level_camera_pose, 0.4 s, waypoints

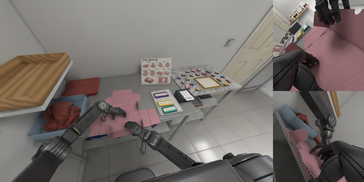R -49 626 252, -40 86 31, -68 -51 53, 63, tips 15 -1 104, 18 76 106, 3 75 105, -11 76 102, -23 76 91. L -138 668 369, 2 100 1, -97 2 -25, 80, tips 13 5 104, 18 -86 105, 2 -88 105, -11 -85 102, -23 -85 88. Base. Camera 1521, 0 70 71, 100 0 0
R488657313460586531432449553063t500500500i500500500m500500500r500500500l500500500 L465667342502600501403502475080t500500500i500500500m500500500r500500500l500500500 B500500500

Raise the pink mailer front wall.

R487656319478598504418480553067t494501500i500505500m500505500r500505500l500505498 L465670342501600500403501475078t498497501m503500501l500500499 B500501500
